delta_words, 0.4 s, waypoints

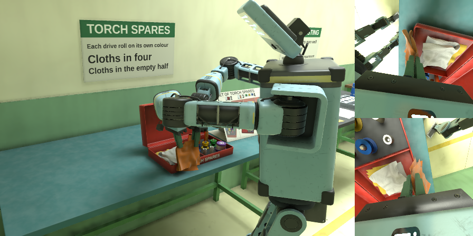R 104 549 1229, -5 99 -13, 51 -8 -86, 9. L 30 536 1183, 26 96 7, -55 8 83, 3. Base. Camera 665, 1 32 95, 100 -4 0

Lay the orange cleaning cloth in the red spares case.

R left 38 down 21 away 58 tipaway 4 cw 4 tipleft 3 close 4 L left 39 down 27 away 61 tipaway 4 cw 4 tipleft 2 close 3 B500500500
